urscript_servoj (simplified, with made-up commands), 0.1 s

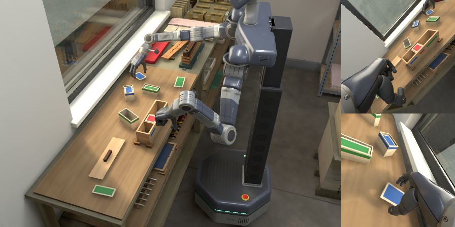R joints 28 67 -69 29 93 -58 -62, 674 -251 843, 0 0 -100, 66 75 0, 71, tips 15 3 125, 24 89 125, 7 89 126, -10 40 66, -22 38 59. L joints 79 46 -30 103 66 -112 -35, 373 431 1031, 0 0 -100, -91 42 0, 29, tips 16 -16 107, 16 -77 107, 6 -44 74, -10 -40 66, -21 -39 60. Torso joints 601. Base. Camera 148 1610 2117, 13 -75 -64, -99 -16 -2
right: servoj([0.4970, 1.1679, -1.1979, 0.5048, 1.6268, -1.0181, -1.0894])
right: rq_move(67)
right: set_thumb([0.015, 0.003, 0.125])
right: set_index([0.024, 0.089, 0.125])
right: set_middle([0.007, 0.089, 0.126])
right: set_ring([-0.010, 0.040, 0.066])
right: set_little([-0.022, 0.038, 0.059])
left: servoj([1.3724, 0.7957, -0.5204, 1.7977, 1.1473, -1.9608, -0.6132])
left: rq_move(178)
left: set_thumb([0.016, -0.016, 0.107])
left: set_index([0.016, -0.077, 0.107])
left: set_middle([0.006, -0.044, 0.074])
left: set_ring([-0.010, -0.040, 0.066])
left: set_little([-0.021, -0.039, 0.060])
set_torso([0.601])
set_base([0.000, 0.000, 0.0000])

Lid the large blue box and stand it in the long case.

right: servoj([0.4789, 1.1523, -1.1849, 0.4679, 1.6301, -1.0030, -1.1229])
right: rq_move(117)
right: set_thumb([0.015, 0.014, 0.125])
right: set_index([0.024, 0.080, 0.125])
right: set_middle([0.007, 0.078, 0.126])
right: set_little([-0.021, 0.039, 0.059])
left: set_index([0.016, -0.077, 0.108])
left: set_ring([-0.010, -0.040, 0.065])
